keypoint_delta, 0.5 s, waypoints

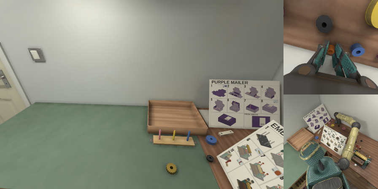R 898 573 392, 24 97 -1, 4 -1 100, 22. Base. Camera 597, 0 47 88, 100 0 0

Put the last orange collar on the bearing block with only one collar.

R500494500500501511499501488 B500500500
